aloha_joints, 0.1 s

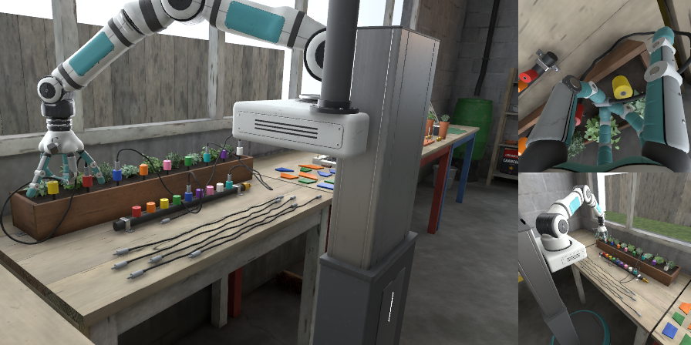R joints -32 66 63 0 51 31, 639 358 133, 0 0 -100, 100 0 0, 10, tips 0 -12 133, 98 -32 141, 6 12 133, -7 11 134, -89 -29 145. Torso joints 871. Base. Camera -383 826 455, 59 -77 -25, -78 -62 5
[-0.552, 1.147, 1.097, 0.004, 0.897, 0.547, 0.06, 0.000, -0.012, 0.133, 0.098, -0.032, 0.141, 0.006, 0.012, 0.133, -0.007, 0.011, 0.134, -0.089, -0.029, 0.145, 0.871, 0.000, 0.000, 0.000]

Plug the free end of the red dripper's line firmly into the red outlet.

[-0.543, 1.031, 1.231, 0.056, 0.857, 0.504, 0.00, 0.000, -0.004, 0.127, 0.101, -0.033, 0.140, 0.003, 0.004, 0.127, -0.003, 0.004, 0.128, -0.090, -0.029, 0.145, 0.872, 0.000, 0.000, 0.000]
